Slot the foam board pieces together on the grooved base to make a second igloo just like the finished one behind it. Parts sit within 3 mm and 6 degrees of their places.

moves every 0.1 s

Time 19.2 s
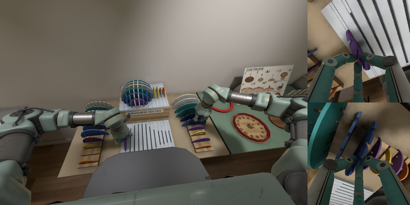C550 R575651341500600500511500401001t500489646i505504645m494504645e625573295 L456657312498600503599502510012t500516646i511492645m489492645e391585294

Rt500532475i467480465m533480465 Lt500502501i504499502m496500502
Rt500531477i467479464m534479464 Li503499501m497500501
Li502500501
hold
hold
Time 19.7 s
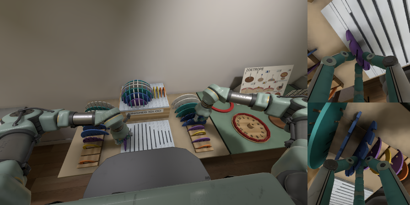C550 R575652341500600500511500401000t500490645i505505644m495505644e625573295 L456657312498600503599502510018t500517646i514491646m486492646e391585294

R499489499 L499492499i501500500m499500500
R498478499 L499483499
R493462498501498500500 L499470500500501500500
R485452495500495500500e499476507 L498460500500503500500
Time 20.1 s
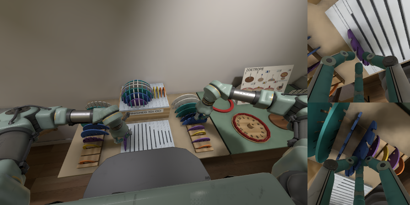C550 R574644340500600501512501401000t500490645i505505644m495505644e626570295 L456651312498600503600502510018t500517646i515491646m485492646e390582294

R467453490500488501500 L492454503500510500500
R450461486500482501500 L486452506499517499500
R435475482499475500500 L478457510499524499500
R428486481500471500500 L472463514499528500500
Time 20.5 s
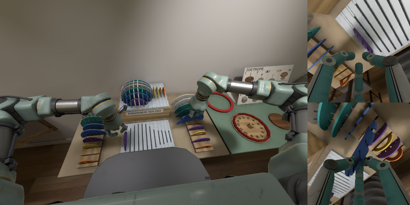C549 R557632336499600500533501406000t500490645i505505644m495505644e621564302 L452636315499600503599501489019t500517646i515491646m485492646e386570295

R425494480499469500500 L467471517499530500500
R425497480499468501500 L464476520499530500500
R425498479499468501500 L462482520499530500500
R426499479500468501500 L460486521500530500500
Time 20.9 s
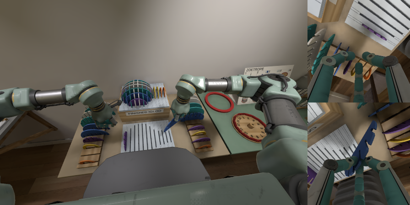C550 R533631330499600499565500424000t500490645i505505644m495505644e605565316 L440629321500600502590501456019t500517646i515491646m485492646e379560289

R426499479500468501500 L459490522500531500500
R426498479500468501500 L459493522500531500500
R425498479499468501500 L459495523500531500500
R425498480499468501500 L459497522500531501500
